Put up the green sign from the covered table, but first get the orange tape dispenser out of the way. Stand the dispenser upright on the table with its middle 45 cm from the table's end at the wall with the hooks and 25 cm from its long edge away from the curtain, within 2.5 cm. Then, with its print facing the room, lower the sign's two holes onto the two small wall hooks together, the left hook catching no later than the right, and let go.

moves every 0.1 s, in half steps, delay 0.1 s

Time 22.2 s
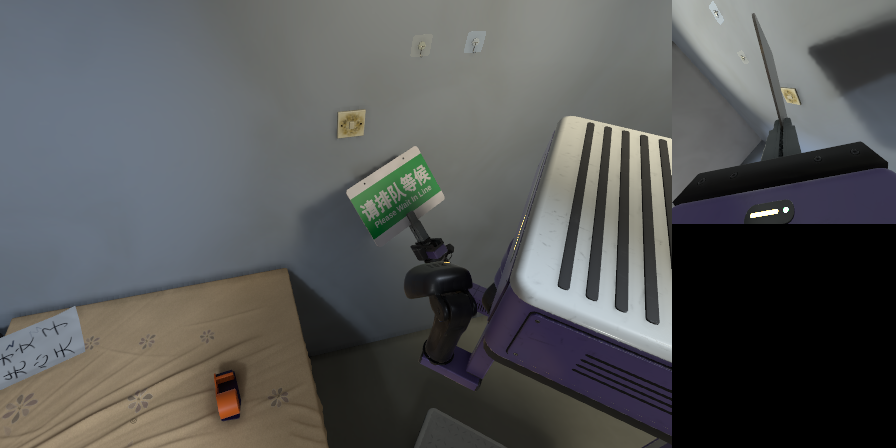C542 R558692476449428547465567565002e657727389

R567424556511528521500
R567424556511528521500
R567426556509526521500
R561426555509524519500e462516532
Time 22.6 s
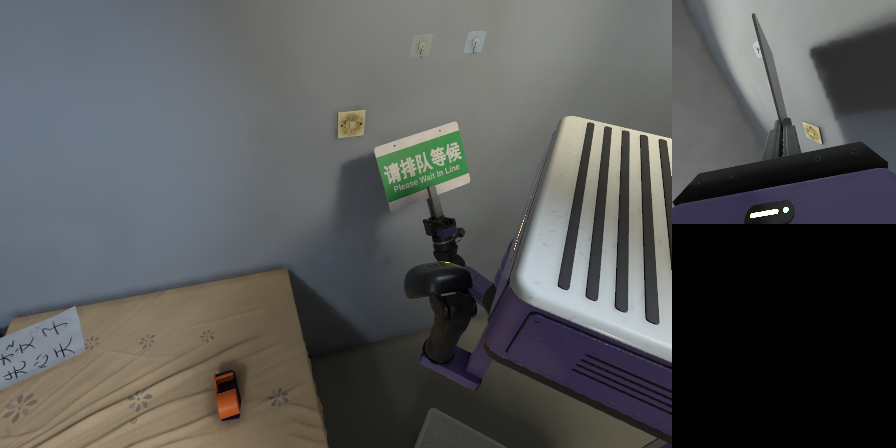C542 R574675488471417548470556578002e649733389

R547428555507520514500e468504544
R533430554503514512500e473494549
R517438547502508508500
R504448540502504502500
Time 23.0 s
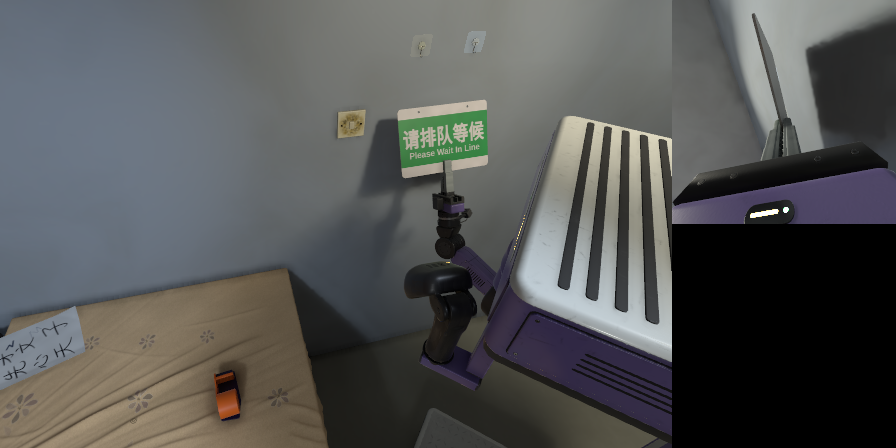C542 R584660500487413547476549584002e643734399

R498460530
R497474520500500500500
R496486508
R496492502
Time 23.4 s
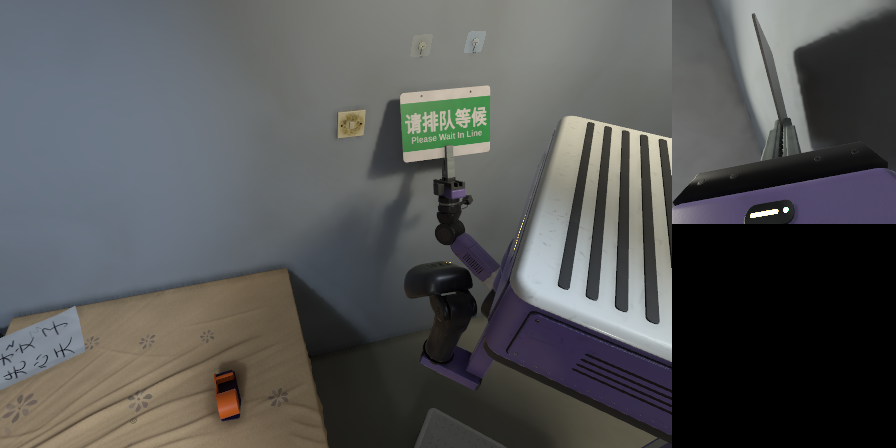C542 R584653506488412546476548584002e641731406

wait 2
R500498498
hold
R500496498
R500484498
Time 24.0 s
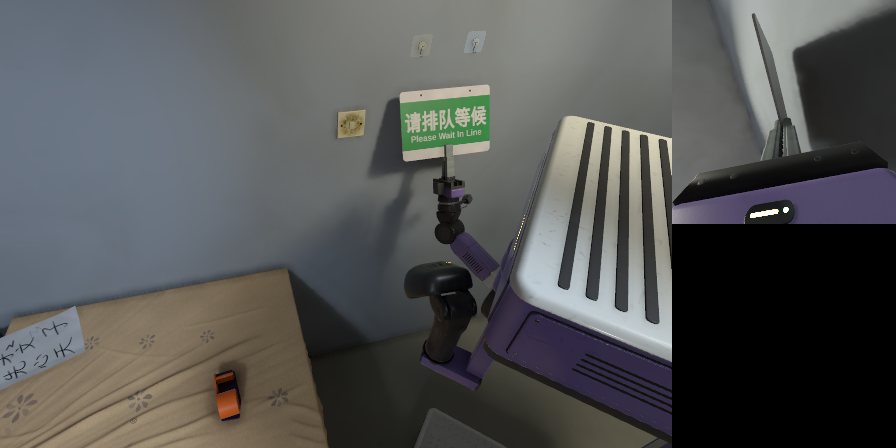C542 R584653506487412547476548584002e641731407

R500470498500502498500
R500452498500504496500
R500438498500504496500e507484518
R502422498502504496500
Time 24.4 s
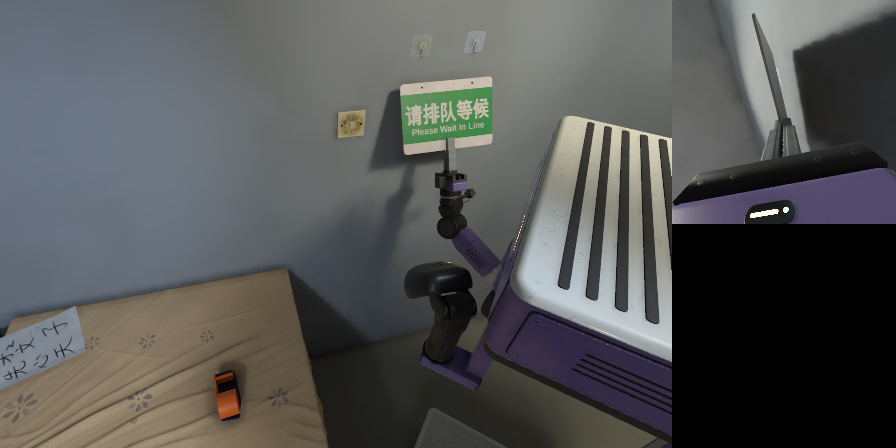C542 R584645506487413547479549585002e641730408

R504414500502504494500
R500422502500504496500
R500436504500504498500e497482526
R498456506
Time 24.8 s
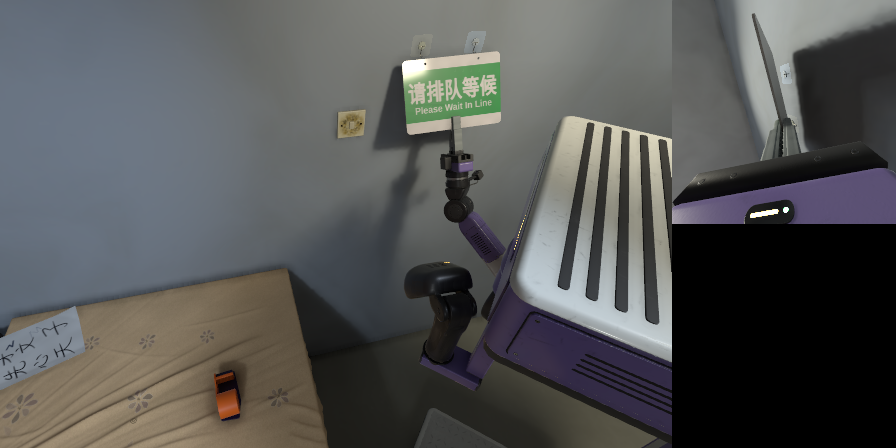C542 R584629507485413547483549585002e641725414

R497474510
R498488508
R498494502
hold
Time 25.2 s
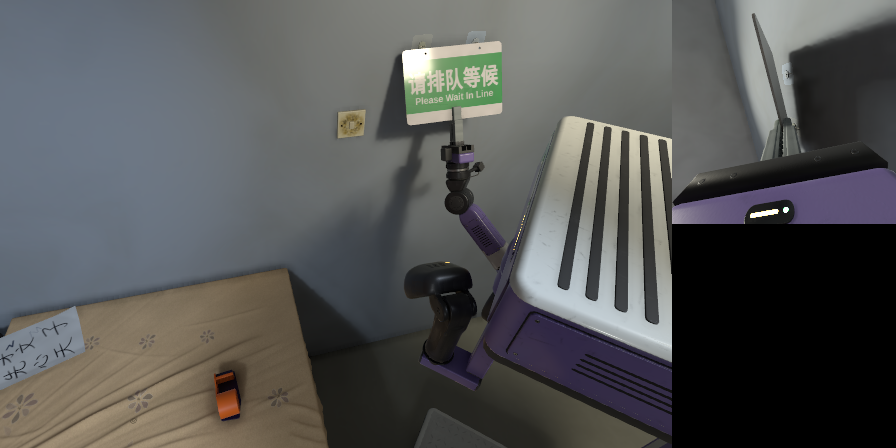C542 R584624509485413547484549586002e641722418

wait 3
R500498500
R498502504
R496504508
R496506508500500498500
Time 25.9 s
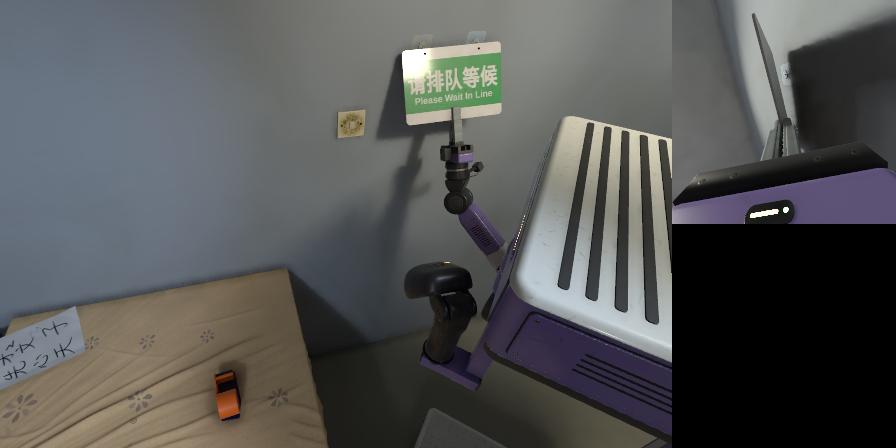C542 R583625510486413547483549586002e640722418

R498506506
R500504506
R498502504
R498500502
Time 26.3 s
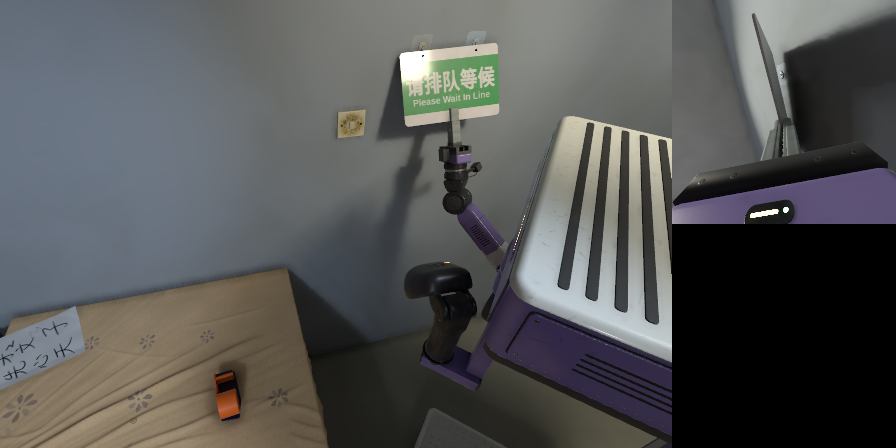C542 R583626512485413547484549586002e641722419

hold
R500498500
hold
hold
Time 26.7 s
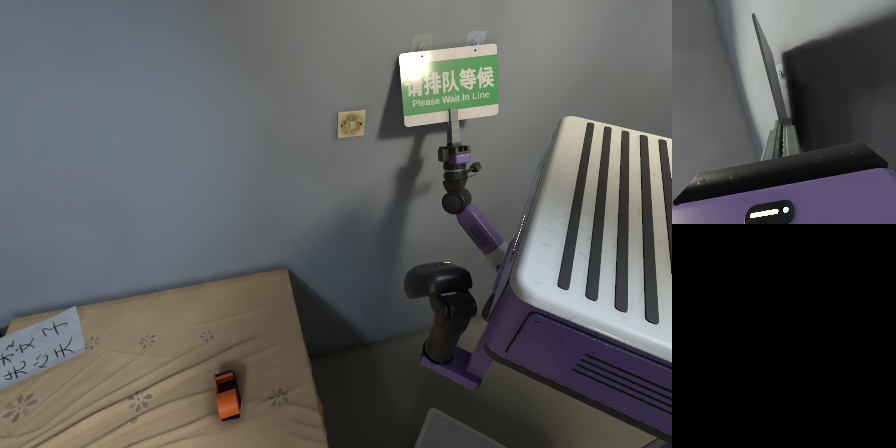C542 R583627513485413547484549586002e640721419

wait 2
R504496498
R508496498502500500500
R508496500
R506498500
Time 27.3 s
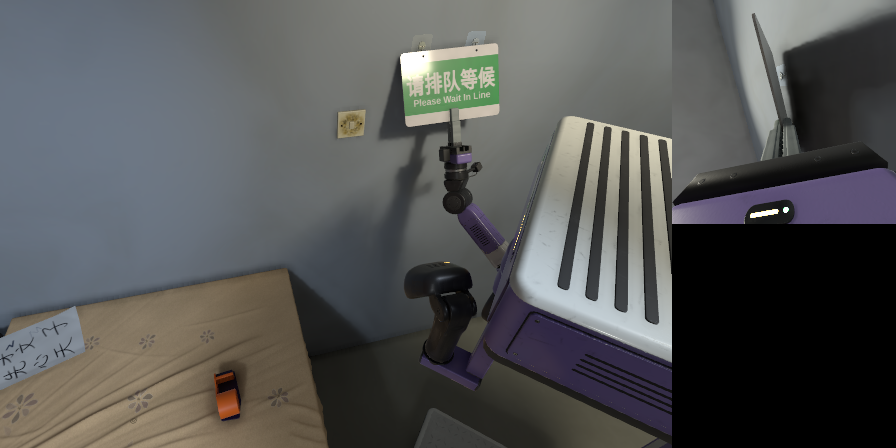C542 R584627513485413546484549586002e641721419

R502500500500498502500
R498500502500496504500
R496500502498494506500
R496500502498494506500
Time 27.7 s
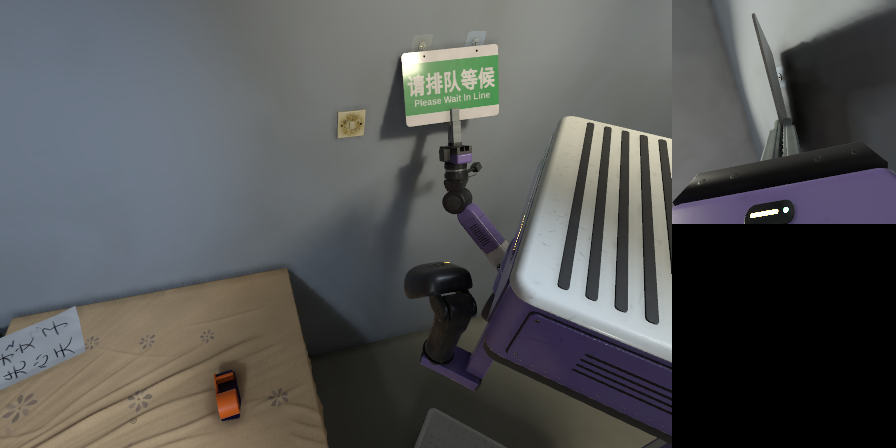C542 R584627514485413546481549585002e641721419

R496502500500496504500
R496502500
R496500500500498502500
R494500498
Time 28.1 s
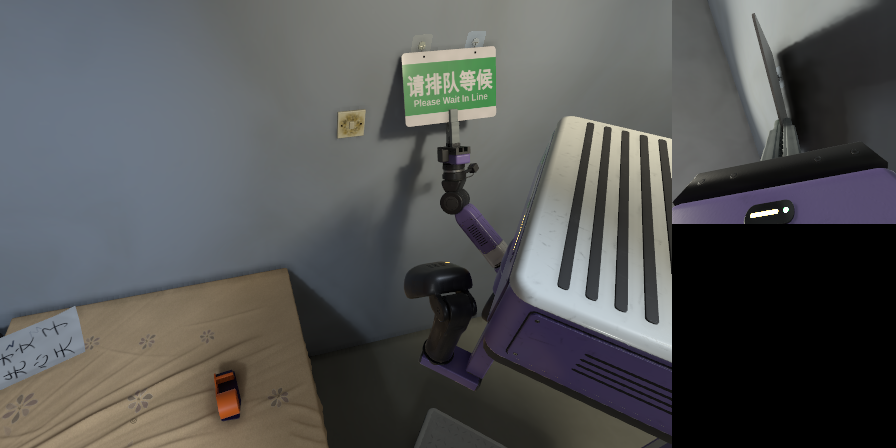C542 R583628514487413547478549584002e640721420

hold
hold
hold
R500498498500500500534
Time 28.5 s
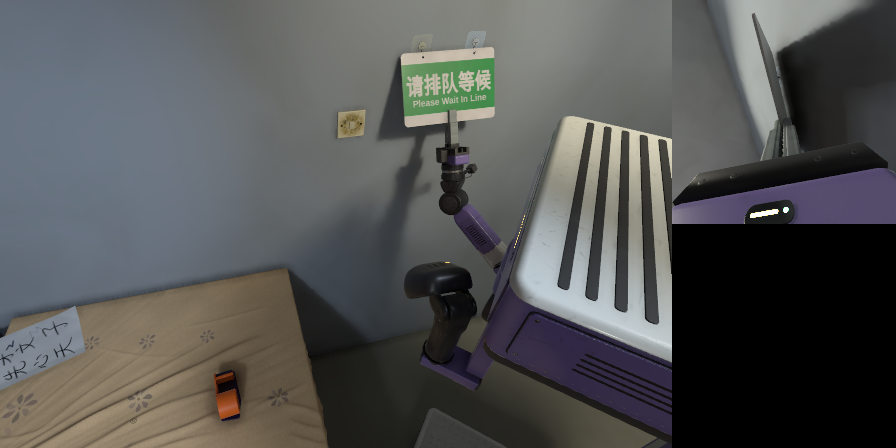C542 R583629514487413547477549584002e639722420

hold
hold
hold
R500502502500500498540
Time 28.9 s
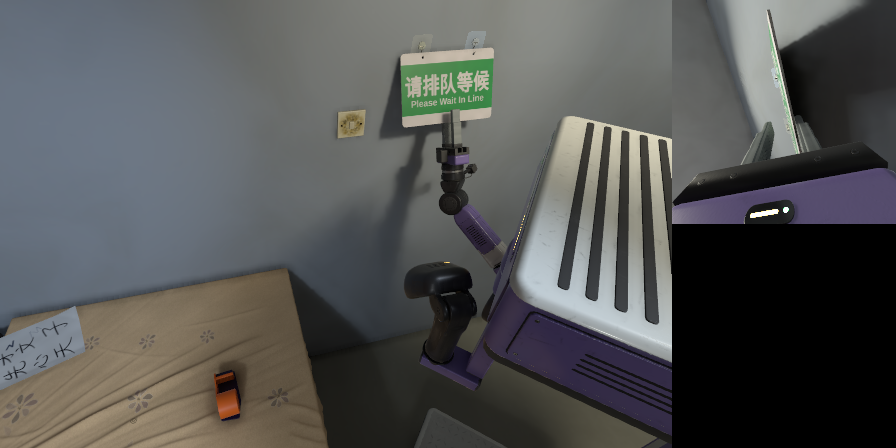C542 R583629514487413547477549584036e639722420

R497510510496500498500
R495518516494500498540e502498500
R491526518494500498500
R495536510494500500513
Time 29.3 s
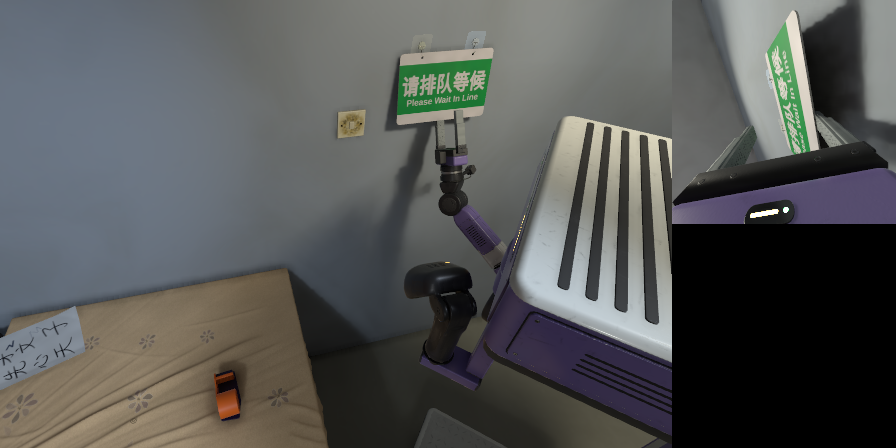C542 R582632517485414549478551583097e639722420

R498548496
R502548472500500500500e508524464
R505544444e513534447
R508536430e509540436
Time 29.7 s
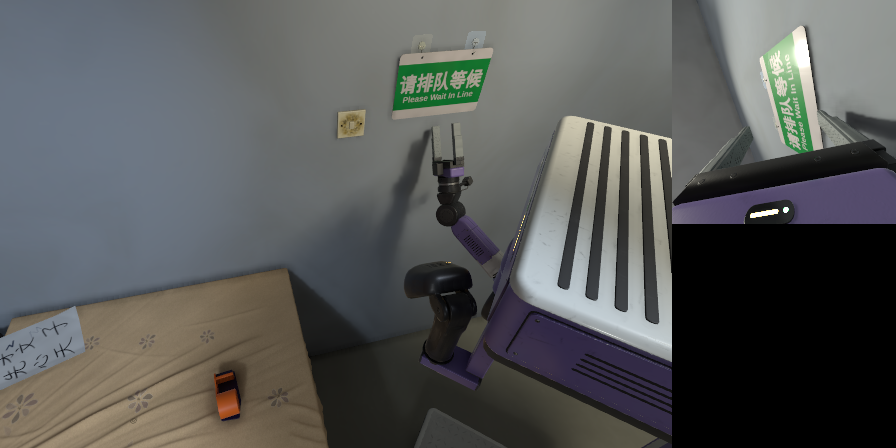C542 R582643514485415551478553582110e639725415

R506528432e507536438
R503518446
R502512462
R501506478
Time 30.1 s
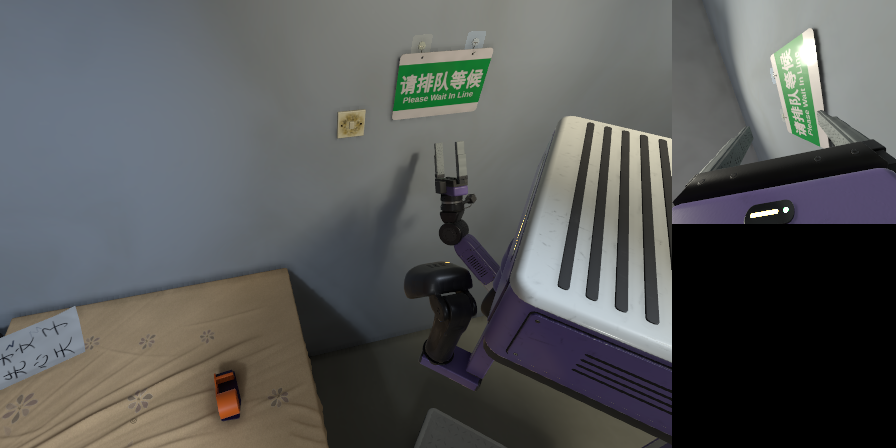C542 R583649501486415551478553581110e641733402

R501500490
hold
hold
hold
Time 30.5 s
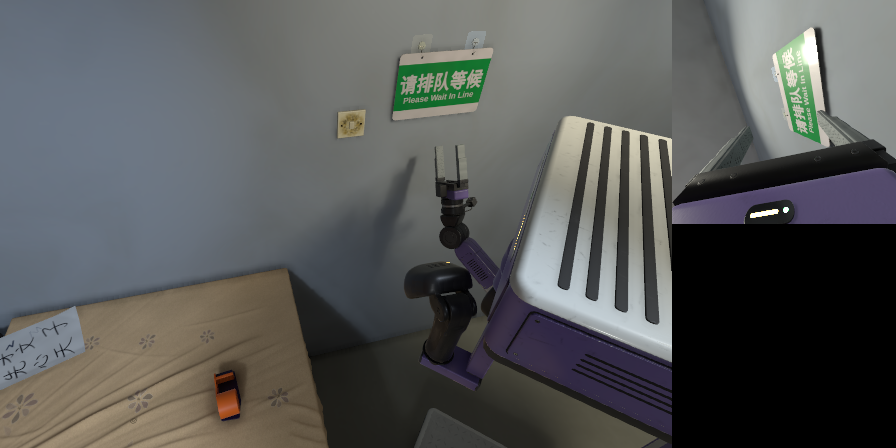C542 R583650499485415551478553582110e641735400

hold
hold
hold
hold
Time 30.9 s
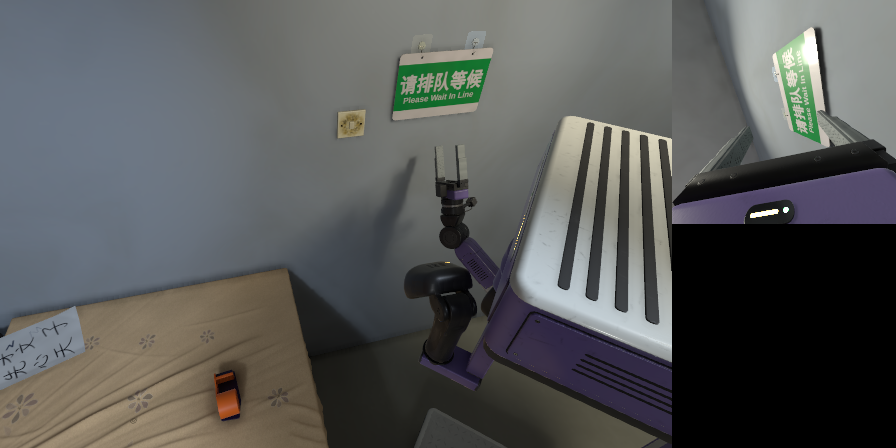C542 R583650499485415551478553582110e641734400

hold
hold
hold
hold
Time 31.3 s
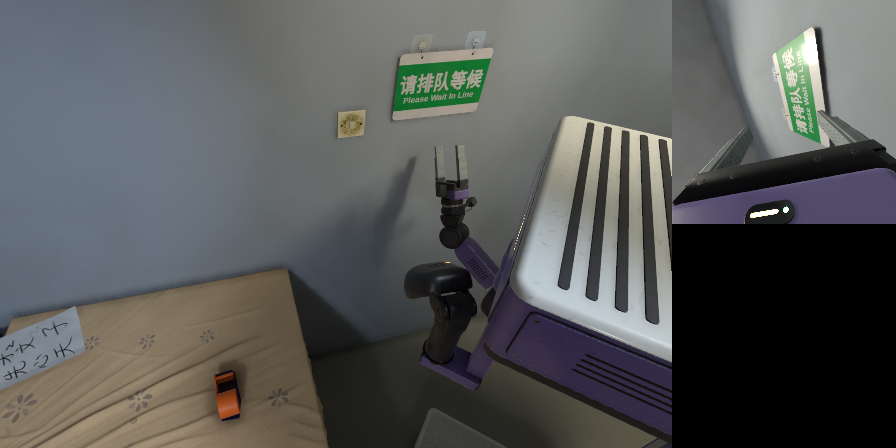C542 R583650499485415551478553582110e641734400

done
